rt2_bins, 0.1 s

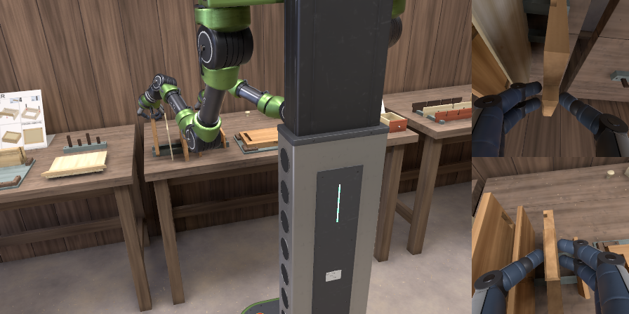R 719 205 982, 71 0 -71, -1 -100 0, 16, tips 0 -16 142, 12 17 145, -12 17 145. L 719 454 982, 64 0 -77, 0 100 0, 21, tips 0 19 143, 12 -19 145, -12 -19 145. Base. Camera -925 413 1489, 89 -18 -41, -22 -97 -5

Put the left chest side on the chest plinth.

0 128 128 126 128 128 128 216 128 130 128 128 125 128 128 125 128 128 128 126 128 128 128 230 128 119 125 128 135 126 128 135 126 128 128 128
